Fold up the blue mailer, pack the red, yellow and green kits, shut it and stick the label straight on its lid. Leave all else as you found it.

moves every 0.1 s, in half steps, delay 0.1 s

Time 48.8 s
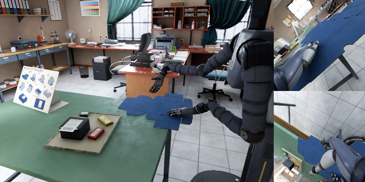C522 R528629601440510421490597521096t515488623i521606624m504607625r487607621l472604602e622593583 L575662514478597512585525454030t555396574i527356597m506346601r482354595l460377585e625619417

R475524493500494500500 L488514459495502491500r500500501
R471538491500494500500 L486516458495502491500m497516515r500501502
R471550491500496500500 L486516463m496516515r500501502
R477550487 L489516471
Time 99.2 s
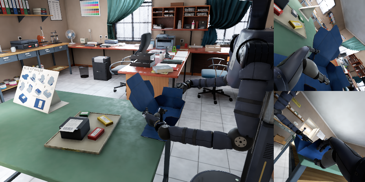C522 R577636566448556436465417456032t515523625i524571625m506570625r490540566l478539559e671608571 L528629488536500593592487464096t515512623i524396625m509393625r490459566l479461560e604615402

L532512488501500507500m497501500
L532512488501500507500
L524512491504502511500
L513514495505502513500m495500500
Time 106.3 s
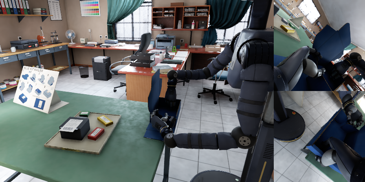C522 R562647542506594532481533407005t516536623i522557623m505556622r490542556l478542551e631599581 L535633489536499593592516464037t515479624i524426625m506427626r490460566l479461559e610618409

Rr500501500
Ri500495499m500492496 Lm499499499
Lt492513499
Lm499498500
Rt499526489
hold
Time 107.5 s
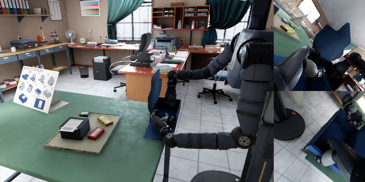C522 R562648542506594533482533407008t516534623i523559623m506556621r490543556l478542551e631599581 L535633490536500593592516464038t515480623i524426625m506427625r490460566l479461559e610618409

R500484500493500501500t499492500i500507501m500508501r500499501l500499501 L506516505t500492499i500505499m500504499r500500497l501500498
R499462502485502504500t499489501i500512502m500509503r500498504 Lt499489498i499506499m499506498l501500497
R499442502478504505500t499502501i500501502m501501503r500498510l501498509 Lt499493499i500503500m498505499r500500497
R496428505478506505500t499504501i500498501m501500502l501498508 L502510501t499500500i500499500m498503499r500500497l501500497
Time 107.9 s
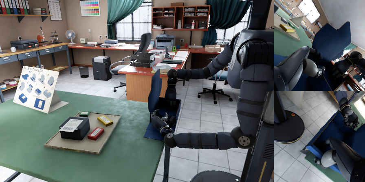C522 R562642542505597525480526405027t515526624i523569625m506566624r490541559l478541552e633598583 L536634490536500593592516464027t516471622i523432624m508427625r490460563l479461557e611618410

R495426506483508503500m500497501 Lt499504501m498502500
R495446506496512500500t500505500i500494500m500496500r500500501 Lt499506501i500497500r500499498l500499498
R497472503506514496500t500505500 Lm498501500
R496490500508510497500i500494500m500495500 Lt500505501r500499500l500499501
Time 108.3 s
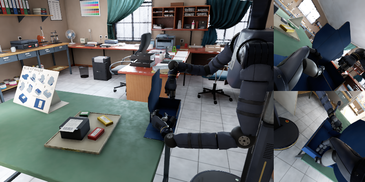C522 R561629543504598517473518405014t515533624i523562626m506562625r490541566l479539560e633595586 L536634490536500593592516465030t516472623i523429625m508426625r490460560l479460554e611618410

R496498500505506498500t500504500i500494500m500495500 Lt499505501i500499501r500500502l500500502
Rt500504500i500494500m500495500 Lt499505501m498501500l500500502
R500504500t500504500i500494500m500495500 Lt498505501i500499500r500500502l500501502
Rt500505500i500494499m500495500 Lr500500502
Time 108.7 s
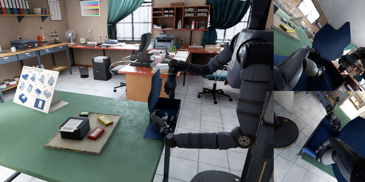C522 R561628543506598520469521407003t515538624i523555626m506556625r490540566l479539560e632595586 L536634490536499593592516464033t517474624i524428626m508426625r490459562l478460556e611618410

Rt500505500m500495500 Ll501500502
Rt500505499i500496499m500498499
Rt501514494i498492497m499494496r500500498l500501498 Lr500500501
R499504502t502517493i498491497m499492496r500500497l501500497
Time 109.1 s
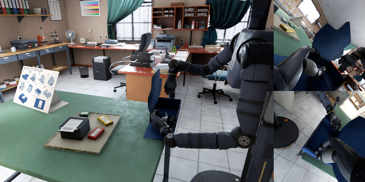C522 R561628543506598520469521407000t515542625i524551625m506552625r490540566l479539560e632595586 L536634490536499593592516464033t517475624i524427625m508426626r490459564l479460558e611618410

R499508502t501507498i499496499m500497499r500500497l501501497
R497514501t501502499i499498499m500499500r500500497l501501497 Lt498505500
R498518499r500500497l500500498
R499522502r500500497l500500498
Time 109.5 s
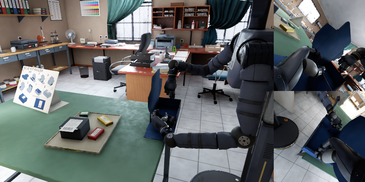C522 R561630542506598520470521407000t515542624i524549625m506551625r490541562l479540556e632595585 L536634490536499593592516464033t517474624i524427625m508426626r490459565l479460558e611618410

R498528504t501504499i500501500r500501498
R499530506r500501499
R499532508r500501500
R500530511t502510497i500501501m500499500r500500501l500500501
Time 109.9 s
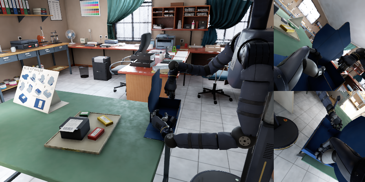C522 R561631541506598519469520407000t514540625i522545623m506548623r490541560l479540554e632596585 L536634490536499593592516464033t518474624i524427625m508425626r490459565l479460558e611618410

Rt503522491i499496499m500494497
Rt506534484i497490496m499489494r500501499l500501499
Rt506533483r500501497l500501498
L500508504
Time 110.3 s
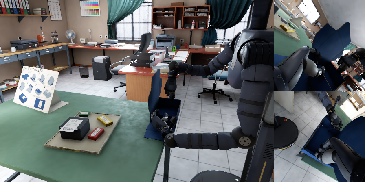C522 R561631541506598520469520407000t513541624i522544623m507548623r490542559l478541554e632596585 L536634490536499593592516464033t518474624i524427625m508425626r490459565l479460558e611618410

Rt505529486i498493496m498491495r499501497l500501498 L501498503
L502488495496500498500m499501500
R499526513t505527488i498494497m498492496 L498474471495498498500t498511502i500492502m499494501r500500501l500500501
R499520513t505533483i497490495m497489494 L491466441492496494500t499522502i500480502m500478501
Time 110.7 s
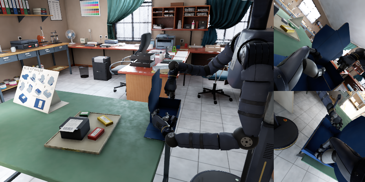C522 R561631541506598520469520407000t514541624i522544623m507548623r490543557l478542552e632596585 L537631487536501593592515465040t516480624i524425626m507425626r490459565l479460559e612618406

R497504507498500499500 L485476416487494494500t500530499i500471499m500472500
R489488495493500501500t506530486i498491496m498490495 L481492410486492496500t500524497i500479498m500476498
R474482464480500506500t505517492i501499499m499500498r500499502l501499501 L479520431487492501500t500515497i500489498
R463486437471500511500t503492500i503518503m500518502r501497504l501498505 L482542457488496508500i500495498
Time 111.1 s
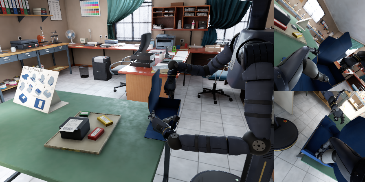C522 R558629539505599513469514406000t513542624i521547624m506549624r490542557l478541552e631596584 L533630470531510595594509469096t515510623i524397625m507395625r490459566l479460559e615614394

R460518427476500509500t502477501i503528501m500526502r500499505l501497505 L490544478491498509500i500497499e488498501
R462550434484500506500t502475502i503527501m500521502r500499504l500499506 L493532492495500506500e490500502
R474578455t500478501i500516499m500516500 L496518498497500503500
R488590479i500508499r500500502l500500502
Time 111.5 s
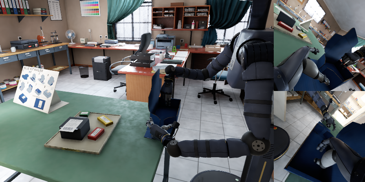C522 R550638525501600500469500405041t515520625i524576626m506575626r490540563l478539558e628602575 L531637467529515594594512469096t515513623i524394624m507394625r490459566l479460559e613614394

R496576494r500500502l501500501
R500554500i500502500m500501500r500500502
R500532500r500500502
R501524503r500500502
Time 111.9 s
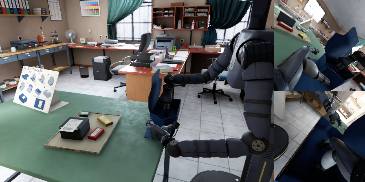C522 R550648524499600500469500405051t516513625i524579625m506579625r490540565l479539559e628604572 L532637467529516594594512469096t515513623i524394624m507394625r490459566l479460559e613614394

R501524503
Rt499502499
Rt499503499m500502500
hold
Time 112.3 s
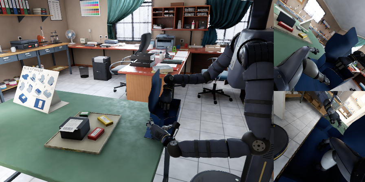C522 R549648524499600500469500405051t516512624i524578625m506578625r490540566l479539559e628604572 L532637467529516594594512469096t515513623i524394624m507394625r490459566l479460559e613614394

Rt499504500i500502501 L498502505
Rt498505501m500502501 L502506521
Rm500502501 L508510541
Rt498506501 L513512559500498500500
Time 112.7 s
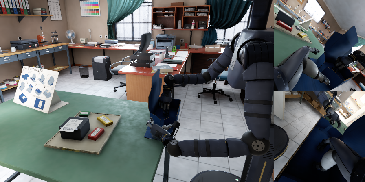C522 R549648524499600500469500405052t516512624i524578625m506580625r490540566l479539559e628604572 L533638471529516594594512469096t515513623i524394624m507394625r490459566l479460559e613615396

Rt498506500i499503500 L516510567
L518506567
Rt498506499 L516502562
Rt498506499 L517502560
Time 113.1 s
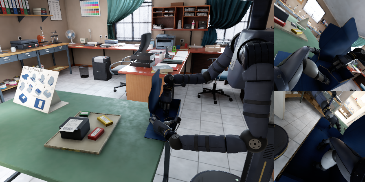C522 R550648524499600500469500405052t516513625i524579625m506580625r490540566l479539559e628604572 L537638485528515595594513470096t515513623i524394624m507394625r490459566l479460559e616617403

L517502560
Rt498508500 L518504563t501498501m500500501
Ri500503501 L516502558
Ri500503501m501500501 L509502539e499502508
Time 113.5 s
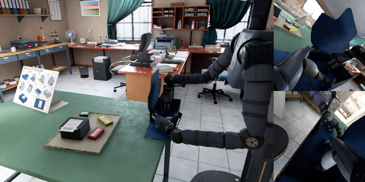C522 R550648524499600500469500405052t516513624i524579625m506581625r490540566l479539559e628604572 L541639496528516595594513470096t515511623i524394624m506394626r490459566l479460559e618618408

Rt497508500 L502502521e492498494
Rt497508499 Lt500501500
L496502500t500502499
Ri499503500m500499501 L493502490m500499499
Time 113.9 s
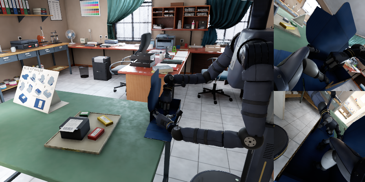C522 R549648524499600500469500405049t515515624i524579626m506580625r490540566l479539559e628604572 L542639499528516595594513470096t515511623i524394624m507395626r490459566l479460559e617618408

L488502473t500498500i500508501m500503499
L480500447t500489501i500515501m500511499
Rt499504500 L475500425t500483501i500514501m500512500
Rt499503500m500499500 L475498410t500486501i500512500m500513501
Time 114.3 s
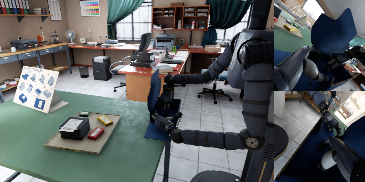C522 R549648524499600500469499405048t514517624i523579625m506580625r490540566l479539559e628604572 L539638489528516595594513470080t516501624i524408625m506404625r490459566l479460559e616617403

Rt500503500 L481496406498502504500t499487500i500512500m500513500
Ri500503500 L491490419496504518500t499486500i500511500m500512500
Rt500502500 L503486435493506534500t500487500i500512500m500512500
L516484450492508547500t500489500i500511500m500512500
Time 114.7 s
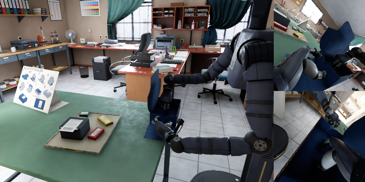C522 R549648524499600500469500405048t514516624i523579625m506580625r490540566l479539559e628604572 L537636471528522593591524467048t515484624i524422626m506420625r490459566l479460559e617614395

Rt500501501 L523482460490512555500t500493500i500505500m500507500
R503524503t501501501 L525482463491512558500t500498500i500504500m500505500e515492482
Rm500499501 L525484463491512559500t500501500m500501500
Rt501500501 L531498466491512559500t501490498i499508499m500506499r500500499l500500499
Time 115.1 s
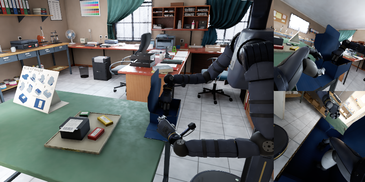C522 R549648524499600500469500405048t514516624i523579625m506579625r490540566l479539559e628604572 L543633462522539589571556458035t515479625i524429626m506428625r490459566l479460559e621612391

L538514469489512559500t500498500i500501500m500502500r500500501l500501500
Rt501500500 L543530473490512557500t501492499i500503499m500504499r500500499
Rt501499500i501502501 L548538476490512557500t500504500i501497500m500499500r500500501
L550540477491512558500t500503500
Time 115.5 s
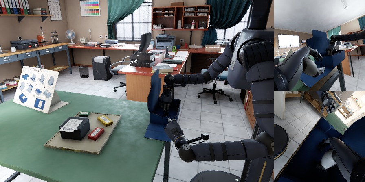C522 R549648523499600500469500405049t514516625i523580625m507578625r490540566l479539559e628604572 L552638455509553584538576448026t515472624i523433625m506432625r490459565l479461559e628612391

Rt502499500 L549538478490512557500
Rm499501500 L539530482492510547500
Ri500502500 L527520488494506532500
L512512492497504516500
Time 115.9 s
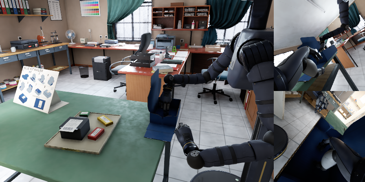C522 R549648524499600500469499405049t515515624i524580626m506579625r490540566l479539559e628604572 L561644451495559581507581442031t515476624i524430625m506430625r490459566l479461559e634611392

Rt502498500m500501500
Ri500501500
Rt502498501m500501500
L498504504
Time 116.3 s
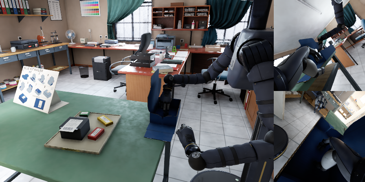C522 R549648524499600500469499405049t515515624i524580625m506579625r490540566l479539559e628604572 L561645450494559581504581441031t515476624i524430625m506430625r490459566l479461559e634611392

Rt502498501 L506516511494498499500
Rm500502501 L511532520491494500500
Rt502497501i500500501 L509562524502488501500
L506590525516482503500e495522550
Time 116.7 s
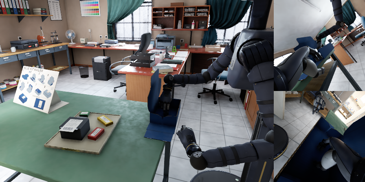C522 R549648524499600500469500405049t515515624i524580625m506579625r490540566l479539559e628604572 L563652453491560579506580440031t515476624i524430625m506430625r490459566l479461559e636612395

L502598525526480505500e470524548
Ri500500499 L496594523531480505500e448526551
Rt502496500m501501500 L480572524524480504500e439524553
L465546533516484503500
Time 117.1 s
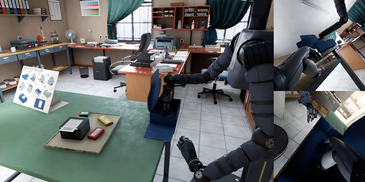C522 R549648523499600500469500405050t515515625i524580625m506579625r490540566l479539559e628604572 L562670459476542587511591459031t515476624i524430625m506430625r490459566l479461559e626617407

L453520536508488501500
Ri500500501 L449506536504490502500
L457488527502494501500
L471470515
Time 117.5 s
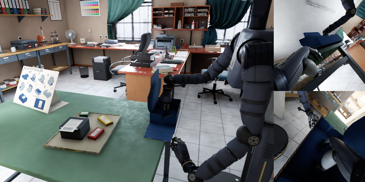C522 R549648523499600500469500405050t515514624i524579625m507579625r490540566l479539559e628604572 L552671466469537588512593465031t515476624i524430625m506430625r490459566l479461559e618619414

L481456498
L487450485496504498500
L485444484493510497500e523492458
L483440490488512497500m500498501e513488447
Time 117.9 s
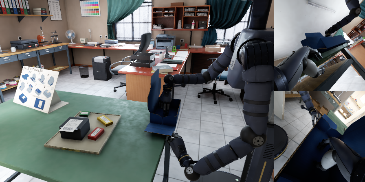C522 R549648523499600500469499405050t515514624i524579625m507579625r490540566l479539559e628604572 L549661464473540587512592461031t515476624i524430625m506431625r490459566l479461559e623618409

Rm500502501 L483438499486514496500e508486449
L486438507485514495500e503486455
Ri499500500 L488440517486514496500m500498500
Rm499502500 L493444525490514498500
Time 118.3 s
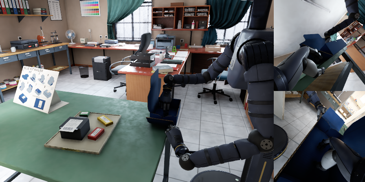C522 R549648523499600500469499405050t515514624i524579625m507579625r490540566l479539559e628604572 L546648465483550585510587451032t515476624i524430625m506430625r490459566l479461559e624615399

Rt502496501 L495446535494518499500
L494448541494524499500
L493456545494530499500i500498500
L491462549494534499500
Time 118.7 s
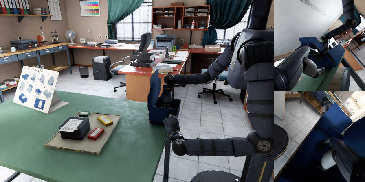C522 R549648523499600500469500405050t515514624i523579625m506580625r490540566l479539559e628604572 L546637472497554584501584446031t515476624i524432625m506429625r490459566l479461559e616615396

L489472550491538500500i500496501m500501500
Rm501500501 L489478550486538502500
L488486545477532503500i500496501
Ri501502501 L492492542471524507500i500491502
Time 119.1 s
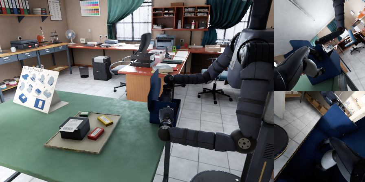C522 R549648523499600501469500405051t514511625i523576625m506578625r490540566l479539559e628604572 L545632481518563575485578439028t515476624i523436624m506432624r490459566l479461559e599613398

Rt503500500 L496498538465516509500i501489502m500497501
Rt502503500i501503501m500501501 L499502530462508511500i501488503
Rt501511499i500501500m500498499r500500498l500500499 L500506524459502512500i501487503m500495502
Rt500519498i500497499m500494498r500500497l500500497 L503510519458500514500i501488503
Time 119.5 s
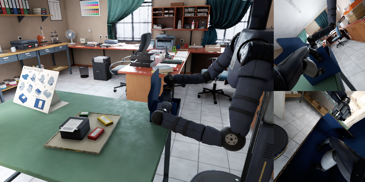C522 R549648524499600500469500405053t516508625i523574625m506577625r490540566l479539559e628604572 L545632485518582554474557422032t515476624i524430626m506430625r490459566l479461559e589609396

Rt500521498i500496500 L503514517458500514500i501491501m500497501
Rt500515499i500498500m500498500r500500497l501500497 L501518513459502512500i500501500
Rt500507500i500501501m500502501r500500497 L500518511465504510500i500506499m500497502
Rt500502500i500503500m500504501l501501498 L499516508473504507500i499507499
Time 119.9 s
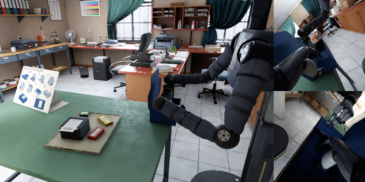C522 R549648524499600500469500405037t515521623i523573625m506573624r490540562l479539556e628604572 L545634487510595530468531411036t515477624i524425627m506427625r490459566l479461559e582606396

Rt500499501i500504501r500500497l500500498 L498512505484502506500
Rt500497501m500503501r500501498l500501498 L497512501m500501501
Rt500496501i500504501l500501500 Li500502499
Rm500502501r500501501l500500501 Li500503499m500502500
